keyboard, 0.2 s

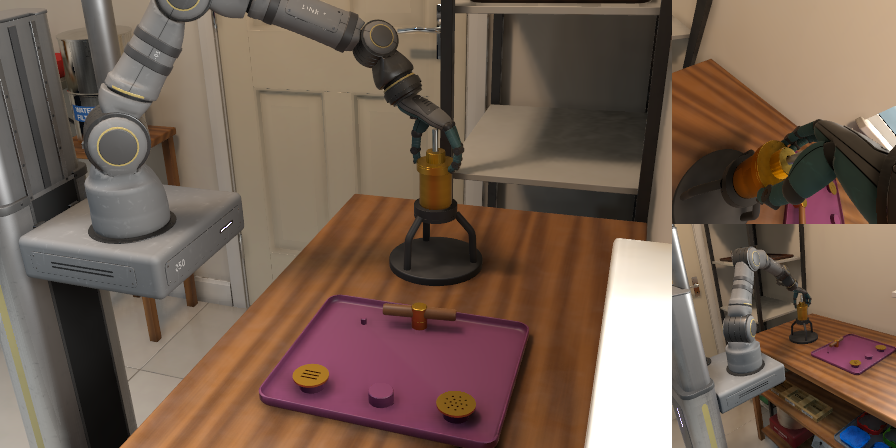R 142 443 1195, 0 100 0, 80 0 -60, 57, tips 12 5 105, 18 75 106, 3 75 106. Base. Camera 636, -2 42 91, 100 5 0

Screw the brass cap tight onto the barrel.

> d1 r1 s1 e11 x15
